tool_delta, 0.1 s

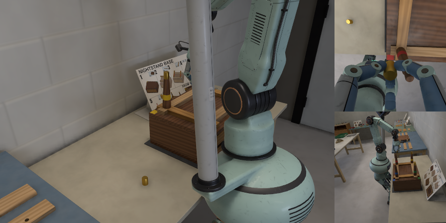R 108 399 979, -2 100 0, 92 2 40, 18, tips 0 -16 146, 14 8 146, -16 9 146. Base. Camera 752, -1 47 88, 100 1 0

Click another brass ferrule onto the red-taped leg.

R496538479498499500485t500512494i485491491m514491492
